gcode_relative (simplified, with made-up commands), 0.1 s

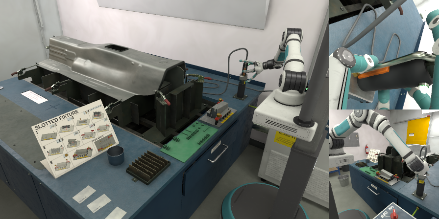R 522 -558 244, 90 10 -41, 12 -99 1, 40, tips 0 -27 145, 89 -29 145, 17 22 146, -17 23 146, -89 -29 145. Base. Camera -166 1357 996, 54 -68 -50, -78 -62 0

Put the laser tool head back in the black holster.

G91 G1 X-0.1 Y0.3 Z-4.2 A0.2 B-0.3 C-5.0 S24.7
